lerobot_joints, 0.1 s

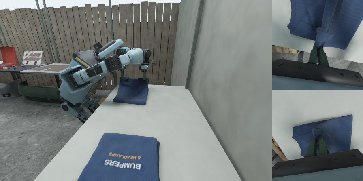R joints 149 10 -98 68 -68 96 56, 581 -38 161, 0 -1 -100, 2 -100 1, 9. L joints 149 7 -83 101 115 -94 97, 384 -40 163, -1 0 -100, 1 -100 0, 7. Torso joints 264. Base. Camera 679 -1048 481, -16 91 -39, 99 17 0
{"right_j1.pos": 149.2, "right_j2.pos": 9.8, "right_j3.pos": -97.9, "right_j4.pos": 68.1, "right_j5.pos": -67.6, "right_j6.pos": 95.6, "right_j7.pos": 56.3, "right_grip.pos": 8, "left_j1.pos": 149.1, "left_j2.pos": 7.4, "left_j3.pos": -83.4, "left_j4.pos": 101.4, "left_j5.pos": 115.3, "left_j6.pos": -94.5, "left_j7.pos": 97.0, "left_grip.pos": 7, "t1.pos": 264.1, "forward.pos": 0.0, "left.pos": 0.0, "turn_left.pos": 0.0}

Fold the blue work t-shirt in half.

{"right_j1.pos": 149.3, "right_j2.pos": 9.9, "right_j3.pos": -97.9, "right_j4.pos": 68.3, "right_j5.pos": -67.6, "right_j6.pos": 95.6, "right_j7.pos": 56.5, "right_grip.pos": 6, "left_j1.pos": 149.1, "left_j2.pos": 7.3, "left_j3.pos": -83.4, "left_j4.pos": 101.5, "left_j5.pos": 115.3, "left_j6.pos": -94.5, "left_j7.pos": 97.1, "left_grip.pos": 5, "t1.pos": 264.1, "forward.pos": 0.8, "left.pos": 15.2, "turn_left.pos": 0.0}
